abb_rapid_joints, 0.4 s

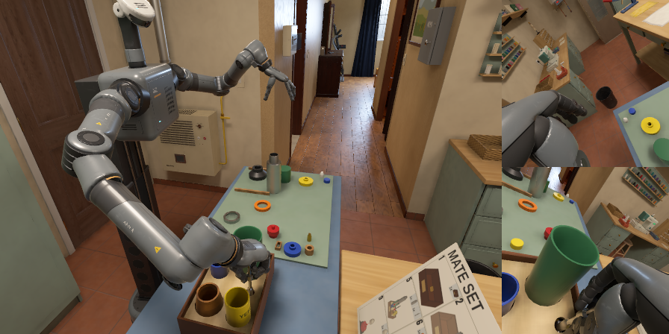R joints 23 82 -50 54 -34 61 88, 512 -544 125, -1 5 -100, 72 70 2, 9, tips 17 31 124, 24 56 125, 6 59 124, -13 40 67. L joints 42 60 -21 125 53 -96 51, 567 215 376, 0 0 -100, -100 0 0, 96, tips 17 13 122, 29 -106 123, 6 -107 125, -18 -107 121. Torso joints 803. Base. Camera 589 -1010 663, -12 88 -46, 99 11 -4
T_ROB_R: MoveAbsJ [23.5,81.6,-50.4,53.6,-34.5,60.6,87.8], vmax, fine, tool0;
T_ROB_R: g_MoveTo 9.5;
T_ROB_R: Set_thumb [16.7,31.4,123.7];
T_ROB_R: Set_index [24.3,55.8,124.8];
T_ROB_R: Set_middle [5.6,58.9,124.2];
T_ROB_R: Set_ring [-13.1,40.3,66.5];
T_ROB_L: MoveAbsJ [41.5,59.8,-21.3,124.6,53.0,-96.2,51.3], vmax, fine, tool0;
T_ROB_L: g_MoveTo 96.0;
T_ROB_L: Set_thumb [16.9,12.7,122.0];
T_ROB_L: Set_index [29.1,-106.0,123.5];
T_ROB_L: Set_middle [5.6,-106.9,124.6];
T_ROB_L: Set_ring [-18.0,-107.0,121.0];
Set_torso [803.5];
Set_base [0.0,0.0,0.0];

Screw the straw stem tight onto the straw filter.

T_ROB_R: MoveAbsJ [15.3,94.0,-51.9,75.7,-34.6,28.5,123.5], vmax, fine, tool0;
T_ROB_R: g_MoveTo 0.0;
T_ROB_R: Set_thumb [17.6,44.0,120.1];
T_ROB_R: Set_index [23.8,50.3,122.4];
T_ROB_R: Set_middle [5.6,53.1,122.2];
T_ROB_R: Set_ring [-13.2,40.4,61.0];
T_ROB_L: MoveAbsJ [41.6,59.7,-21.5,124.3,52.9,-96.1,51.2], vmax, fine, tool0;
